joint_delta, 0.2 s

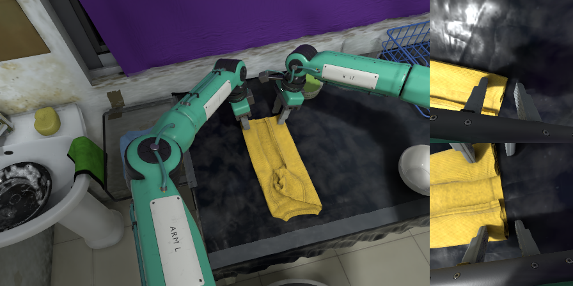R joints 83 20 -97 61 -78 75 -48, 717 -97 774, -10 23 -97, 99 -6 -12, 42. L joints 87 8 -106 50 111 -73 -54, 728 17 775, -12 -19 -97, 99 -6 -11, 42. Torso joints 540. Base. Camera 205 209 1536, 52 -9 -85, -25 -97 -6

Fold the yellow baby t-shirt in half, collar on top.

R497498499497499497499500 L495497500496497503499500
